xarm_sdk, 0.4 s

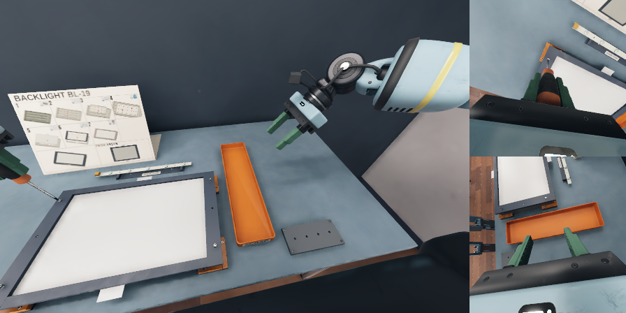R 517 -195 215, 1 64 -76, 100 0 1, 62. L 519 478 199, 1 0 -100, 20 -98 0, 29. Base. Head -10 45. Camera 182 -14 493, 70 -13 -70, -18 -98 0
right.set_servo_cartesian([516.5, -194.9, 214.7, 179.2, -40.1, 90.6])
right.set_gripper_position(483)
left.set_servo_cartesian([518.8, 478.1, 199.4, 179.7, -0.3, 11.6])
left.set_gripper_position(224)
base.move(0.0, 0.0, 0.0)
head.move(-10.2, 44.7)

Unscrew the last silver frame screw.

right.set_servo_cartesian([516.0, -195.3, 214.7, 179.2, -40.1, 90.6])
left.set_servo_cartesian([520.0, 481.8, 200.2, 180.0, -0.3, -41.0])
left.set_gripper_position(0)
base.move(0.1, 0.2, 0.0)
